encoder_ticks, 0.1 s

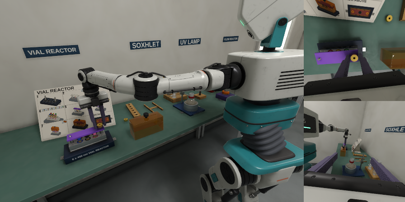R joints 34 38 -16 95 126 -80 117, 449 -102 1085, -8 99 -7, 100 8 2, 128. L joints 85 102 -81 57 -91 94 -23, 203 773 941, 0 -1 -100, 38 -92 1, 35. Torso joints 349. Base. Camera -448 614 1331, 90 -17 -41, -20 -98 -5
2433,2477,1871,3131,3486,1134,3380,128,3014,3208,1124,2693,1015,3116,1790,35,349,0,0,2048

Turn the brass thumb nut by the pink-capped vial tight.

2433,2477,1871,3131,3485,1134,3380,128,3040,3207,1108,2697,1001,3122,2101,35,350,0,0,2048
